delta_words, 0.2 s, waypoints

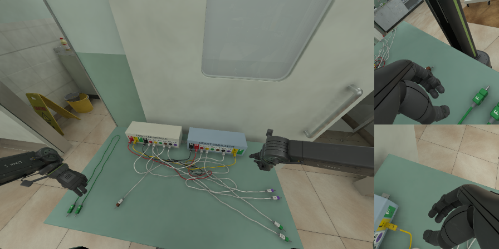R 312 524 297, -35 80 49, 84 50 -22, 19, tips 13 23 104, 20 55 106, 5 55 105, -8 34 55, -18 33 50. L -485 612 179, -7 99 -13, -95 -2 32, 19, tips 12 -24 104, 20 -55 105, 6 -55 106, -8 -34 55, -18 -32 50. Base. Camera 696, 0 71 70, 100 0 0

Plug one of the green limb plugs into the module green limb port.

R right 0 tipaway 0 open 1t499499500i500500500m500501500r500500499l500500498 L left 17 down 22 near 22 tipnear 1 ccw 11 tipright 1 open 1t500500500i501501499m500500500r500500500l500500500 B500500500
